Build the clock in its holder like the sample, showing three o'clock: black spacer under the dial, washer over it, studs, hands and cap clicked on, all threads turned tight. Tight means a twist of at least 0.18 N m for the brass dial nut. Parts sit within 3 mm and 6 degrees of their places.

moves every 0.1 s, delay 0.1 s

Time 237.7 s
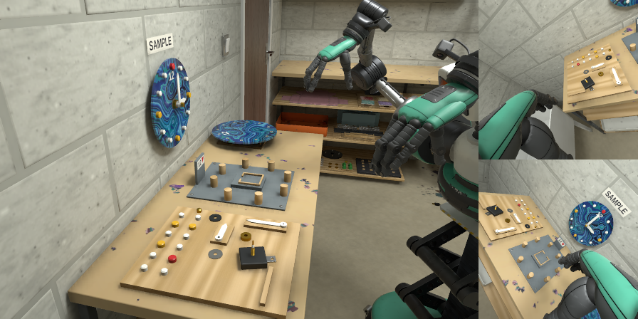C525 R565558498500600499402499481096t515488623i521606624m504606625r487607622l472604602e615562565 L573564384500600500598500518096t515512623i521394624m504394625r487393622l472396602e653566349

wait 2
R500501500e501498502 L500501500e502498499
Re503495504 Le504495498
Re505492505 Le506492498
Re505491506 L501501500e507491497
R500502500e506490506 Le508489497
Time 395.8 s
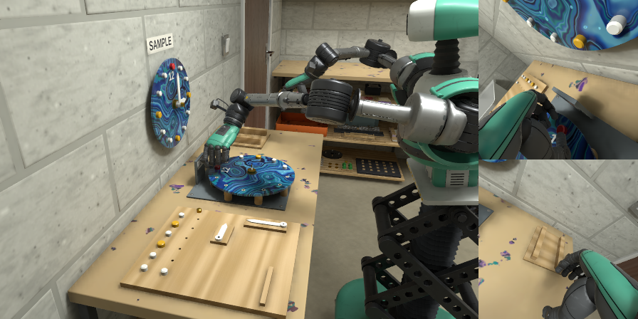C525 R550593563500600500413501550060t515509624i521584626m504585625r488585621l472587609e634552609 L483620492498600495563505578013t518473607i517434608m507456574r490459565l479461559e553557448

L497510495
L502514501
L504519502t500500501
L503520502
L502518500t500504504
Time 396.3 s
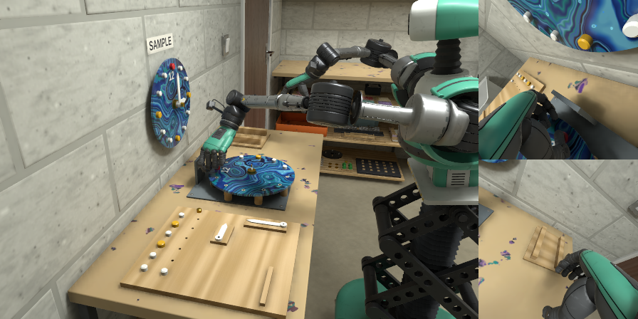C525 R551593563500600500413500550060t515509624i521584626m504585625r488585621l472587609e634552608 L482621490499600501563500578010t517470602i517434608m507456574r490460566l479461560e552558446

Lt499506506
Lt499507508
Lt499508509
L501510498t500502508i500503500
L501500498t500501506e500495501
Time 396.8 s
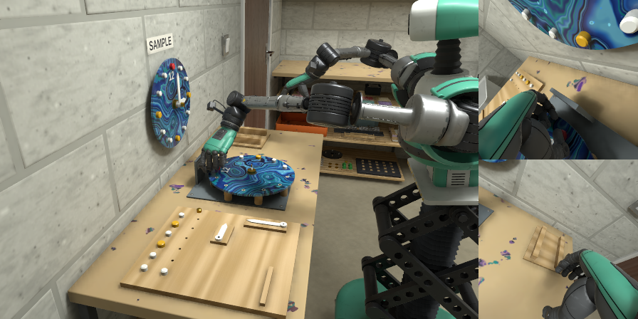C525 R550593563500600500413500550060t515509624i521584626m504585625r488585621l472587609e634552609 L482622491499600501563500578009t517469600i517434608m507456574r490460566l479461560e552558446

L499492490499502499500t499503505i500501499
L495488474499505500500t499502502i501504498r500500499l500500499
L492488456499507501500t500497499i501506498m500500497r500500497l501500497
L490493444500509500500i501506498e501487446
L489498439500510500500t500500501i499498501m499500501r500500501l500500501e505490443
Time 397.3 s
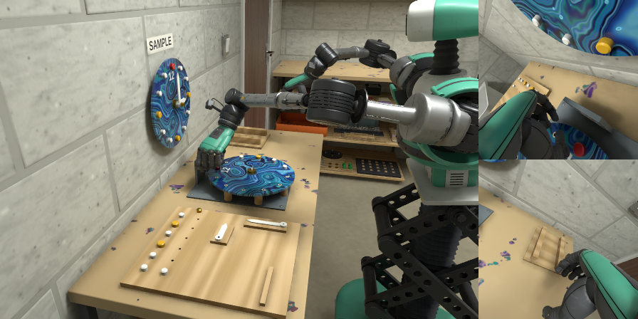C525 R550593563500600500413501550060t515509624i521584626m504585625r488585621l472587609e634552608 L480618480500600500567500574007t517469606i518439607m507456573r490460565l479461558e552553435

L488500439500511500500l500500502e508495445
L488502439500511500500m500500502e511499448
L488501438500511500500t500501500m500500501e515499451
L489501438500511500500e516501456
L489500438500510500500e518502460
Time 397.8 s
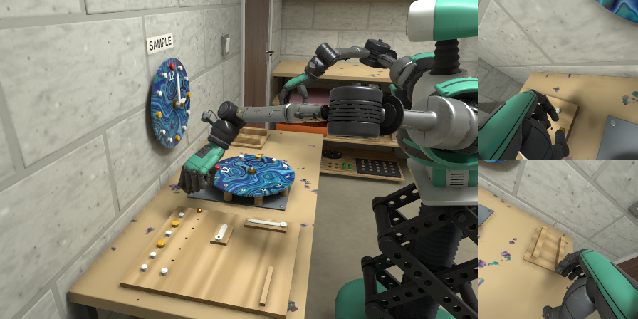C525 R550593563500600500413501550060t515509624i521584626m504585625r488585621l472587609e634552609 L474618448500600500581500559007t517469606i518437608m506456574r490460566l479461559e556551406

L489501439500510500500
L488501439500511500500
L488501438500511500500
L489501438500510500500e515507478
L490502439500510500500e512507483
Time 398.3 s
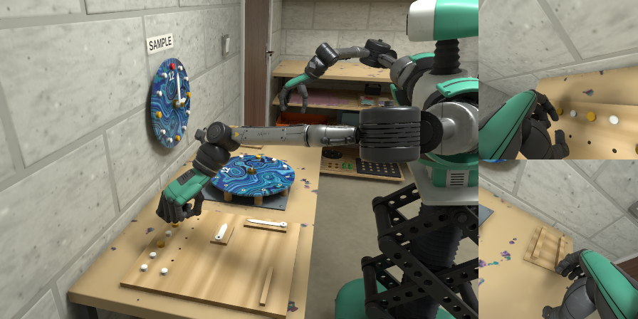C525 R550593563500600500413501550060t515509624i521584626m504585625r488585621l472587609e634552609 L468618415500600500591500542007t517469606i518437608m506456574r490460566l479461559e566554388

L489504441500511500500e509510488
L492514452499508500500e503512494
L495524473500504501500e500510499
L499528490
L500521498
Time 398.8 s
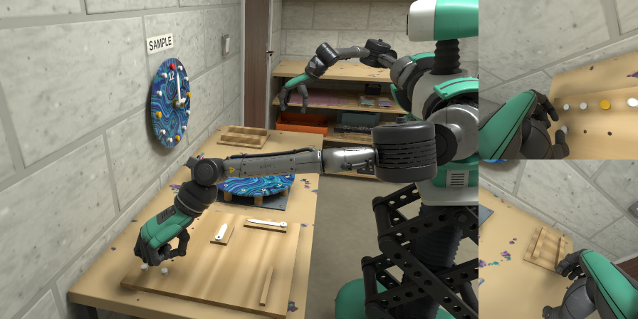C525 R550593562500600500413500550060t515509624i521584626m504585625r488585621l472587609e634552609 L463624389500600500596500528007t517469606i518437608m506456574r490460566l479461559e569559383

L500511500499500500500
L500504501
hold
hold
hold
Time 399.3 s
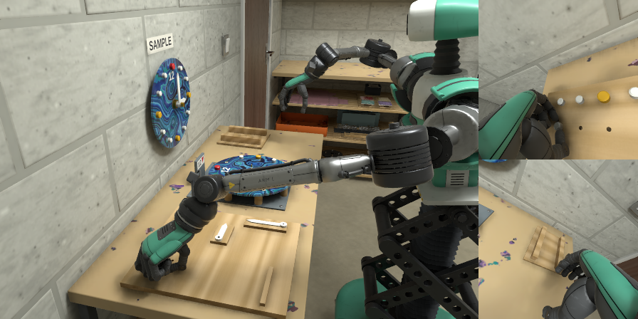C525 R550593563500600500413501550060t515509624i521584626m504585625r488585621l472587609e634552608 L463630388500600500596500528007t517469606i518437608m506456574r490460566l479461559e568561384

Lt500495500i501505500
L500500500
Li501505500
Lt500501499i500501499
Lt500499498i500503498m500500498r500500499l500499499
Lt501496497i501505497m500500497r500500497l501500497
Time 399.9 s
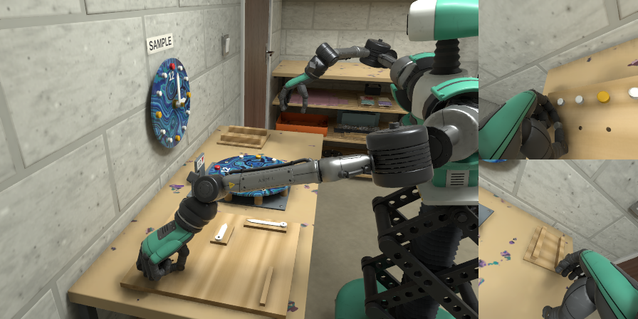C525 R550593563500600500413500550060t515509624i521584626m504585625r488585621l472587609e634552608 L463630388500600500596500528003t517466607i519441608m506456574r490460566l479461559e568561384

L500497500i501504498m500500497l501500497
L500492500t501495499i501505498m500500497r500500497l501500497
L500482500m500500497r500500497
L501472501500501500500m500500497r500500497l500500498
L503468512500502500500m500500497r500500497l500500498
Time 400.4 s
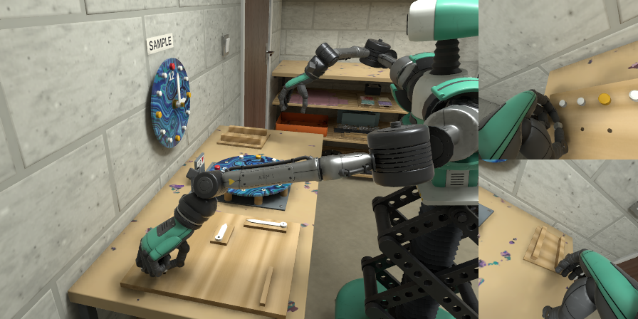C525 R550593563500600500413501550060t515509624i521584626m504585625r488585621l472587609e634552608 L463627389500600500596500528002t518466606i519441608m506456569r490460561l479461555e569560383

L508471532500502500500
L511480549500502500500m500500497r500499498l500499498e502487500
L514492558500502500500e498489504
L514499561500503500500m500500497r500499498e494492508
L514500561500503500500e492494511
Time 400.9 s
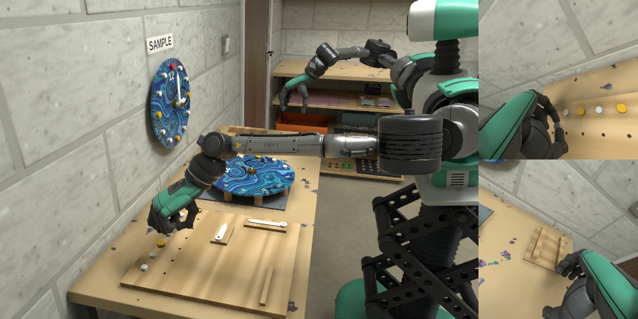C525 R550593563500600500413501550060t515509624i521584626m504585625r488585621l472587609e634552608 L467615407500600500597500525002t518466606i519441608m506456565r490460558l479460552e570555382

L515501561m500499498r499499499l500499499e489494515
L515500562501502500500e487494518
L515501562500503500500e486495521
L514500561500503500500r500498499l500499499e485493525
L514500561501503499500e485493528
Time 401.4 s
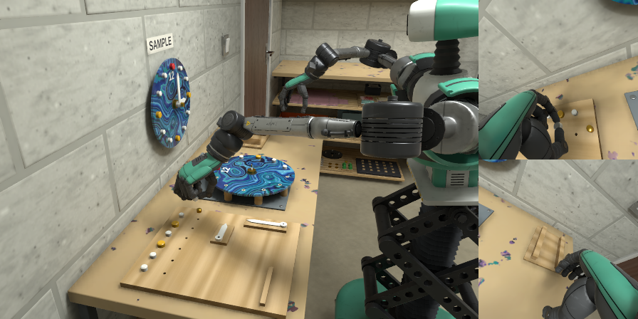C525 R550593562501600500413501550060t515509624i521584626m504585625r488585621l472587609e634552609 L475616440499600500598501520003t518466606i519441608m506455562r490459556l478459551e564552390

L515501561501503499500e484495532
L516501561500503500500e485496534
L515500562e486496538
L514500562500502500500e488497540
L514500562500503500500
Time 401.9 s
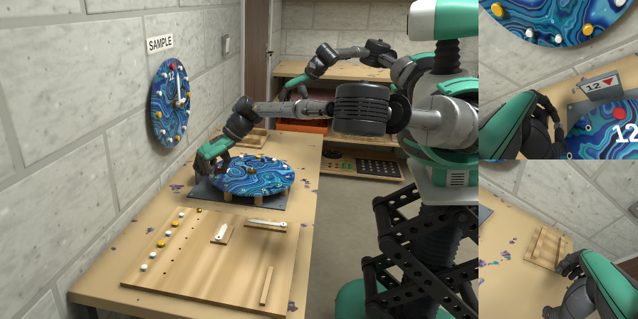C525 R550593563501600500413501550060t515509624i521584626m504585625r488585621l472587609e634552608 L483616472500600500599500516003t518466606i519441608m506455562r490457556l478458550e556549408

L515501559501503500500
L514500556501502500500
L511503545500502500500e497502537
L507509528
L503509513
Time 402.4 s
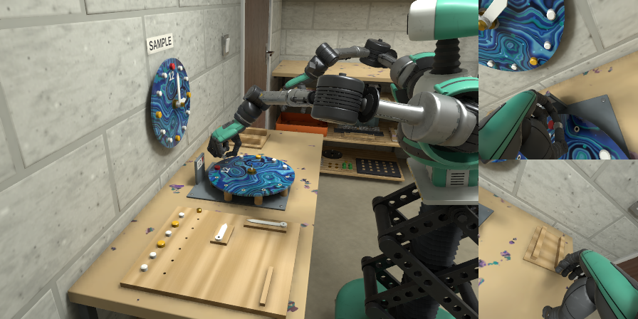C525 R550593563500600500413501550060t515509624i521584626m504585625r488585621l472587609e634552608 L490617502500600500599500511003t518466606i519441608m506455562r490457556l478458550e552550430

L501505503
hold
hold
hold
hold
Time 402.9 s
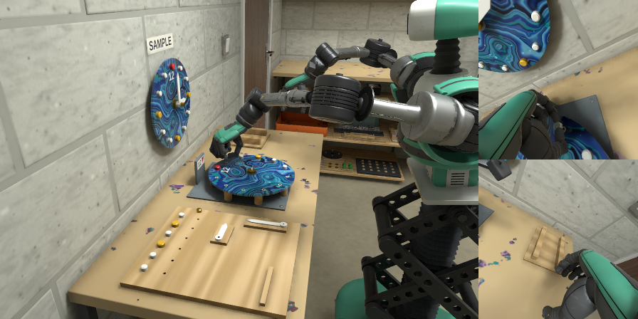C525 R550593563500600500413501550060t515509624i521584626m504585625r488585621l472587609e634552608 L491619506500600500599500511003t518466606i519441608m506455562r490457556l478458550e552551433

L501503500
L502506499
L502508499
L501507500
hold
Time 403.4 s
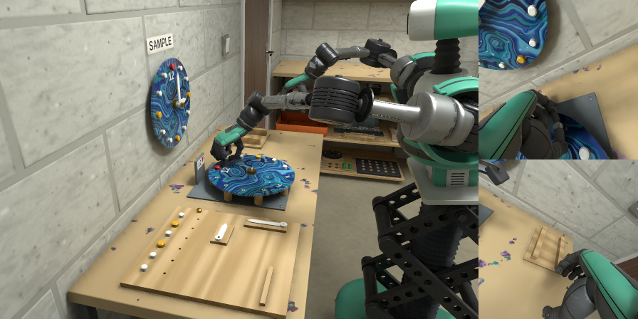C525 R550593563500600500413501550060t515509624i521584626m504585625r488585621l472587609e634552608 L491622505500600500599500511003t518466606i519441608m506455562r490457556l478458550e552552433

L500501500
hold
hold
Lt500498499i500503498
Lt499500500i500501500
Lt500501500i500499500
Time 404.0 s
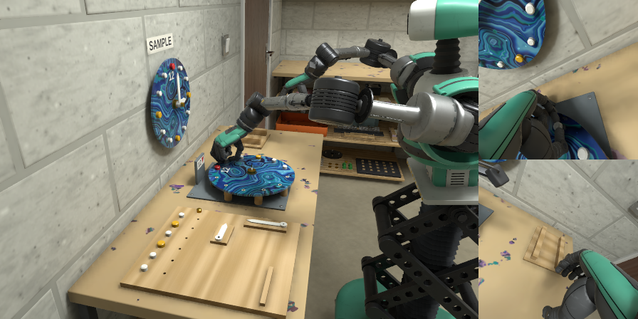C525 R550593563500600500413501550060t515509624i521584626m504585625r488585621l472587609e634552608 L491623506500600500599500511003t518466606i519441608m506455562r490457556l478458550e552552433

Lt500502500i500498500
Lt500503500i500497500
Lt500503500i500497500
Li499496500m500501502r500501502l500501501
Lt500501500m500501507r500502504l500501503
